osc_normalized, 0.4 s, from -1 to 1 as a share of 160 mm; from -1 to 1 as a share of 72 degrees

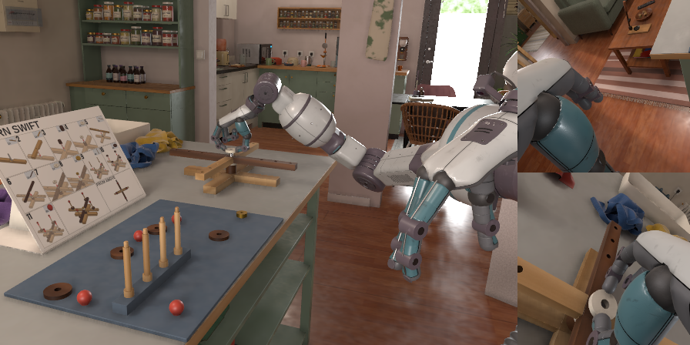R 413 -922 948, -4 -6 -100, 63 -77 3, 17, tips 26 32 134, 29 84 136, 9 56 78. L 585 138 1089, 0 0 -100, -100 0 0, 119, tips 21 14 152, 30 -130 154, 6 -130 154. Base. Camera 1025 494 1331, -43 -86 -28, -90 44 3

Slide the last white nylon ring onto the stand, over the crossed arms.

[0.000, 0.001, -0.060, 0.000, 0.000, 0.000, 0.97, 0.000, 0.000, 0.000, 0.000, 0.000, 0.000, 0.000, 0.000, 0.000, 0.000, 0.000, 0.000, 0.000, 0.000, 0.000, -1.00, 0.000, 0.000, 0.000, 0.000, 0.000, 0.000, 0.000, 0.000, 0.000, 0.000, 0.000, 0.000]
